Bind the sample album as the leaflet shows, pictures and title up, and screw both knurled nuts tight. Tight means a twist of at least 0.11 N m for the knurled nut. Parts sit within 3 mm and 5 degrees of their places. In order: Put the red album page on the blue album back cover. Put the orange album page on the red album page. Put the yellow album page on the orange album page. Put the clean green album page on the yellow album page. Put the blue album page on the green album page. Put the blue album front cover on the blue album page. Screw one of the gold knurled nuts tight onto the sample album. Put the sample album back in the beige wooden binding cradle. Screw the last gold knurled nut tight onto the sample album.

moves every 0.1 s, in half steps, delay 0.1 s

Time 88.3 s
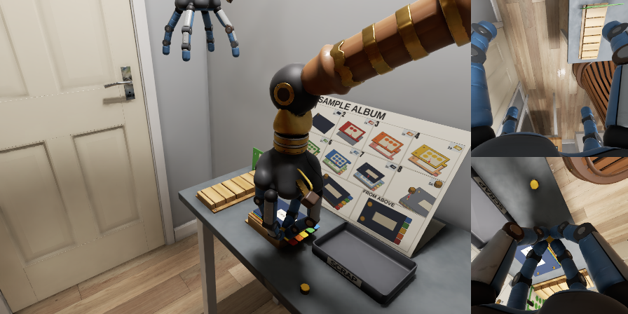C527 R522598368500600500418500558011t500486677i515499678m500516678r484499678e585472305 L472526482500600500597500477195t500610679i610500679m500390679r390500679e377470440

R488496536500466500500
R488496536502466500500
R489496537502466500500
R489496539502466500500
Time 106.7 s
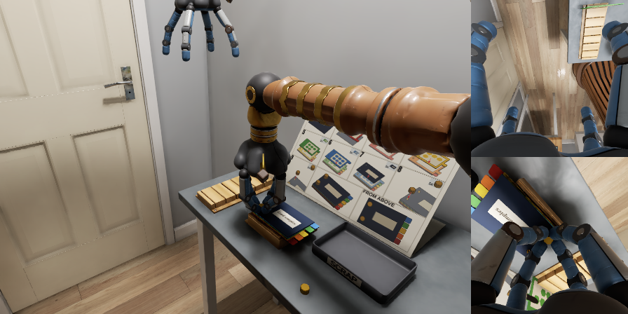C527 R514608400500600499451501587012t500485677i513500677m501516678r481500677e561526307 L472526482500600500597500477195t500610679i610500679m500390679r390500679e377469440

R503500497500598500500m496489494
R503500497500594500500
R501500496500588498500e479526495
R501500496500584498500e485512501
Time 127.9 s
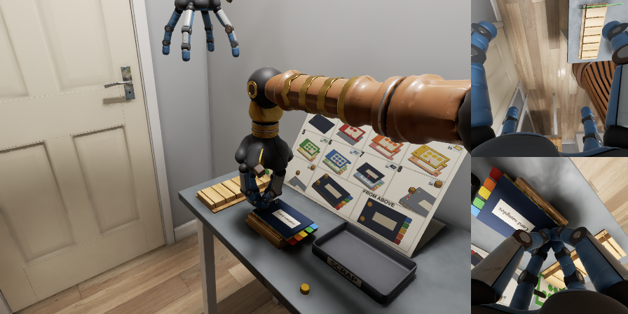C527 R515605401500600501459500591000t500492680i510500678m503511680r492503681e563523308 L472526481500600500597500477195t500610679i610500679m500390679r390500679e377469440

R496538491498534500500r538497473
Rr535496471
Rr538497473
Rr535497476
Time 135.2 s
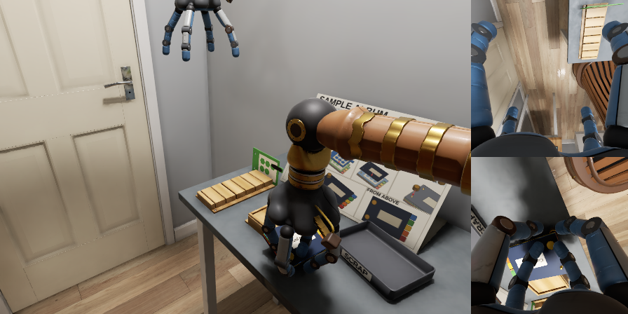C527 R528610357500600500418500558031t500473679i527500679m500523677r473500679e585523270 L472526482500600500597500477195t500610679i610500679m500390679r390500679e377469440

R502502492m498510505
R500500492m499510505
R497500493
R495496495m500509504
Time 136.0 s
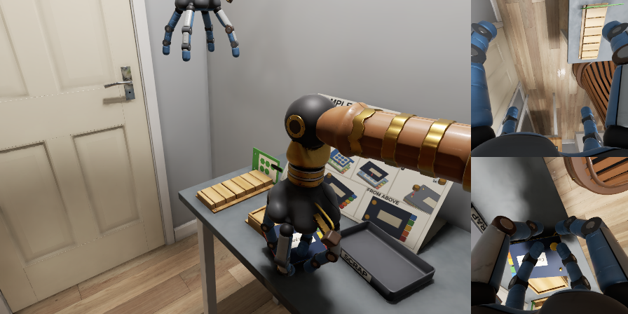C527 R528607356500600499418501558042t500473679i527500679m499534682r473500679e586523270 L472526482500600500597500477195t500610679i610500679m500390679r390500679e377469440

Rm501498499
Rm501497499
Rm501496498
Rm500496498
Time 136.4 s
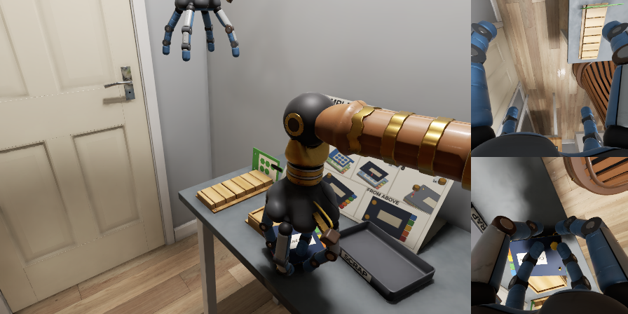C527 R528607356500600499418501558040t500472679i527500679m500532681r473500679e586523271 L472526482500600500597500477195t500610679i610500679m500390679r390500679e377469440

Rm500496498
Rm500496498
hold
Rm500497499
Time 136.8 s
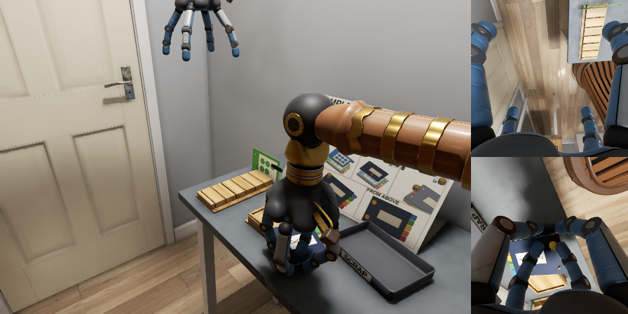C527 R528607356500600499418501558036t500472679i527500679m500528679r473500679e585523270 L472526482500600500597500477195t500610679i610500679m500390679r390500679e377469440

hold
hold
hold
R498488500496500493500
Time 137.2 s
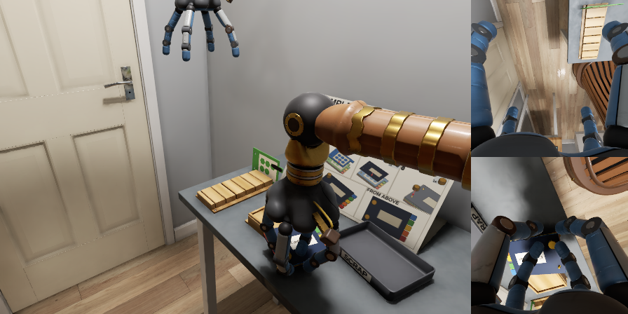C527 R528607356500600499418501558034t500472679i527500679m500526679r473500679e585523270 L472526482500600500597500477195t500610679i610500679m500390679r390500679e377469440

R495478503489498487500
R492474506487498485500m499500500
R492474508486502482500
R489478512486506482500
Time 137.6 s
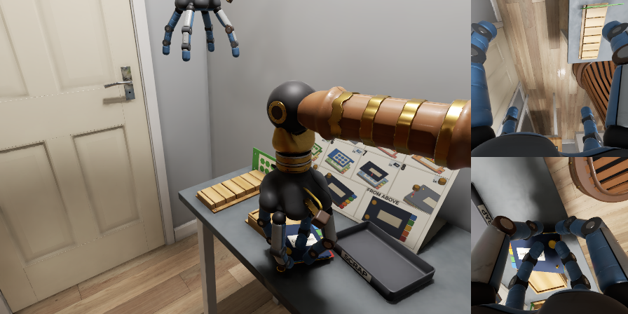C527 R527602357512599490419515557035t500472679i527500679m501527679r473500679e583519283 L472526482500600500597500477195t500610679i610500679m500390679r390500679e377469440

R485478519485510484500e470482575
R482480523487514487500m498500499e466484574
R482484525489518487500e469476573
R484490525494522492500m496501500e475468564
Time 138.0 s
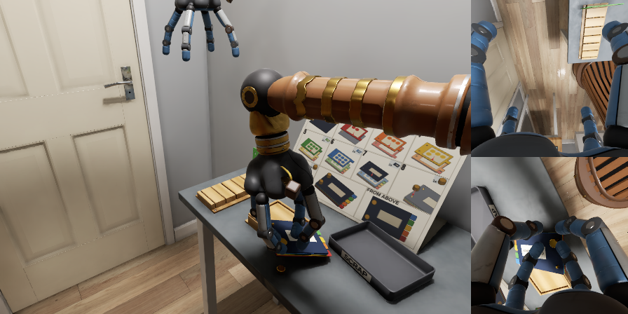C527 R523598361520595478428530563035t500472679i527500679m503527678r473500679e576515299 L472526482500600500597500477195t500610679i610500679m500390679r390500679e377469440

R486494525497524495500m495501500e477480546
R488496526499526498500m493501500e478482540
R488498526499526498500m492501501e481476539
R490496526499526498500e480484534
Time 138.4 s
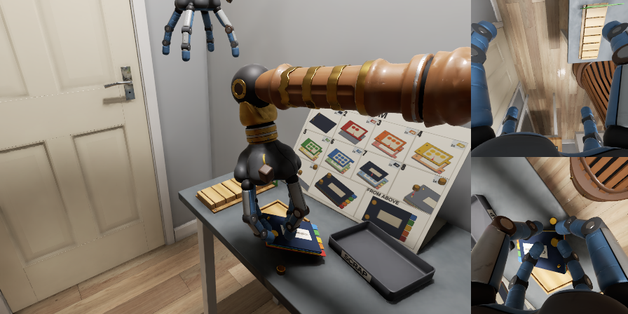C527 R520597366518594472440533573035t500472679i527500679m507527678r473500679e573511306 L472526482500600500597500477195t500610679i610500679m500390679r390500679e377469440

R492498525500526498500e480498524
R498500516m490501501
R503502505502506499500m488502501
Rm487502501
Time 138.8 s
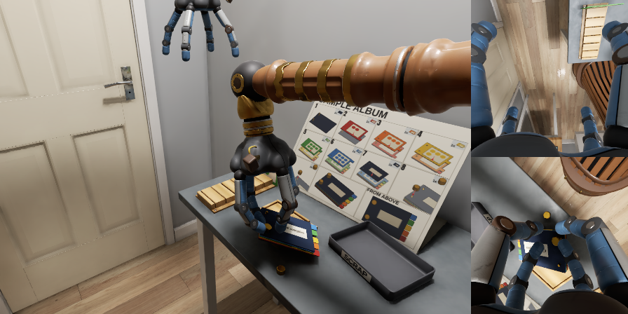C527 R517597370514594469450534580034t500472679i527500679m508526678r473500679e569509311 L472526482500600500597500477195t500610679i610500679m500390679r390500679e377469440

R507500497m485502501
R506500501500502498500m484502502
R499498512497512493500m483502502
R493498523496522491500m482503501
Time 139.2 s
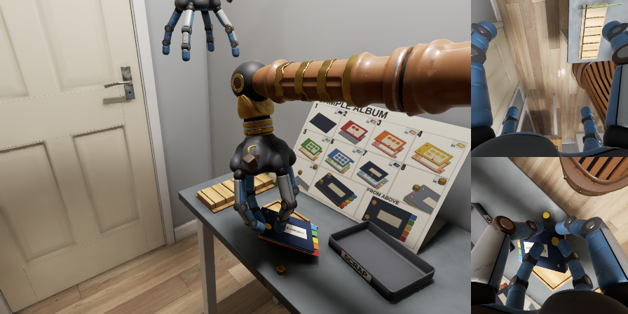C527 R516596371514593467454536581034t500472679i527500679m507526679r473500679e567510313 L472526481500600500597500477195t500610679i610500679m500390679r390500679e377469440

R491498529496526489500m481503501
R493498529494526488500m480504501e463482545
R496498528496526489500m480504501e469468546
R501498529498528491500m479504500e471478536
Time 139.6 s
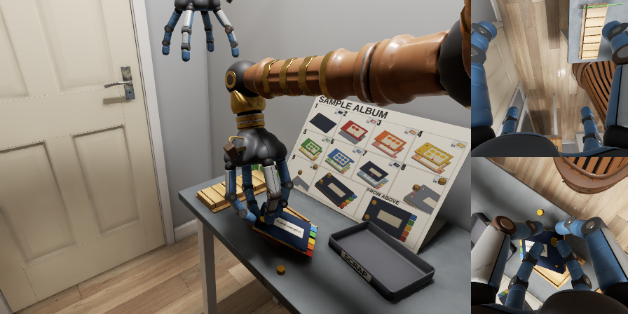C527 R513596378514591460472542586037t500472679i527500679m491529680r473500679e560507321 L472526482500600500597500477195t500610679i610500679m500390679r390500679e377469440

R498498528499528496500m500500499
R496498528500526498500m509498500
R498498526500526498500m511498500
R498498526499528498500m509498500
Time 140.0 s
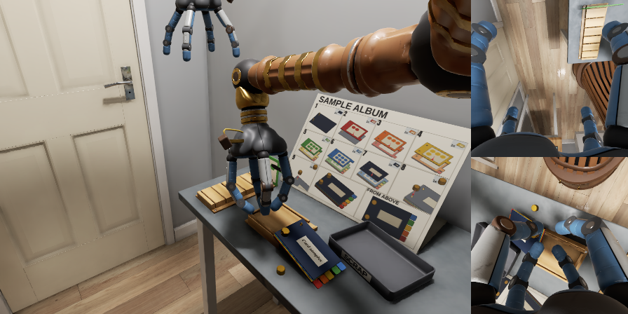C527 R513596385507590456492544589036t500472679i527500679m495528679r473500679e555506325 L472526482500600500597500477195t500610679i610500679m500390679r390500679e377469440

R500502527499528498500m505499500
R501506529499526498500
R503508530499524496500
R504508528497524495500
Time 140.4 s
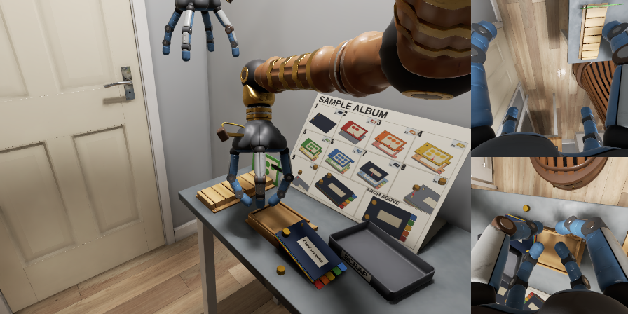C527 R513597392500588453512546588035t500472679i527500679m500527679r473500679e549508329 L472526482500600500597500477195t500610679i610500679m500390679r390500679e377469440

R506510526497526495500
R504512526497524495500
R501506513499514496500
R500500502
